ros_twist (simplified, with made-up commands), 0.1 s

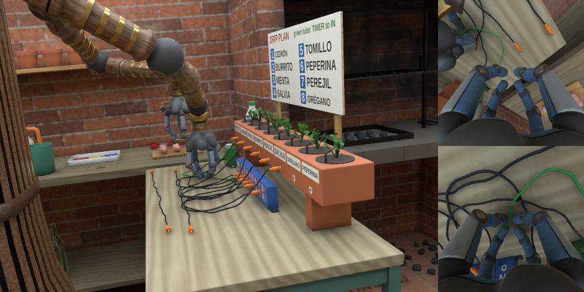R 573 231 17, 0 -1 -100, 90 43 0, 25, tips 0 -23 177, 21 0 177, 0 22 177, -22 0 177. L 516 403 142, 0 0 -100, -100 -1 0, 26, tips 0 22 179, 23 -1 179, 0 -23 179, -23 0 179. Base. Camera 402 -1271 434, 15 97 -20, 98 -17 -9

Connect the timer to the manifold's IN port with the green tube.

right_twist: {linear: {x: 0.046, y: -0.002, z: -0.002}, angular: {x: 0.00, y: 0.00, z: 0.00}}
right_gripper: {position: 0.006}
right_thumb: {thumb_x: 0.000, thumb_y: 0.000, thumb_z: 0.000}
right_index: {index_x: 0.000, index_y: 0.000, index_z: 0.000}
right_middle: {middle_x: 0.000, middle_y: -0.013, middle_z: -0.003}
right_ring: {ring_x: 0.000, ring_y: 0.000, ring_z: 0.000}
left_twist: {linear: {x: 0.000, y: 0.000, z: 0.000}, angular: {x: 0.00, y: 0.00, z: 0.00}}
left_gripper: {position: 0.026}
left_thumb: {thumb_x: 0.000, thumb_y: 0.000, thumb_z: 0.000}
left_index: {index_x: 0.000, index_y: 0.000, index_z: 0.000}
left_middle: {middle_x: 0.000, middle_y: 0.000, middle_z: 0.000}
left_ring: {ring_x: 0.000, ring_y: 0.000, ring_z: 0.000}
cmd_vel: {linear: {x: 0.000, y: 0.000}, angular: {z: 0.00}}
